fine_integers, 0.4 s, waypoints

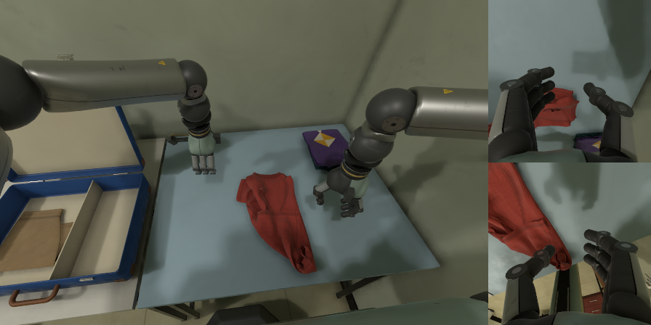R 399 -297 910, -1 0 -100, -40 -92 1, 46, tips 0 -33 145, 23 31 147, 0 31 147, -23 31 147. L 600 56 911, 10 -1 -100, 99 -11 10, 46, tips 0 32 145, 23 -32 146, 0 -32 146, -23 -31 146. Base. Head -7 49. Camera 133 -11 1430, 65 -8 -75, -12 -99 0
39861,-29712,91043,30701,-6370,-165,4572,0,-3277,14504,2303,3091,14671,0,3065,14671,-2303,3069,14672,59955,5577,91054,22910,20436,1066,4600,0,3210,14476,2303,-3201,14624,0,-3159,14625,-2303,-3134,14638,0,0,0,-1201,8509

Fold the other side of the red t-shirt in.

40399,-29023,90931,30325,-8069,-153,4383,0,-3260,14497,2303,2991,14671,0,2965,14671,-2303,2969,14672,59809,4797,90939,24475,18686,997,3990,0,2865,14429,2303,-2997,14625,0,-3005,14626,-2303,-2976,14638,20,-18,-1,-1187,8494
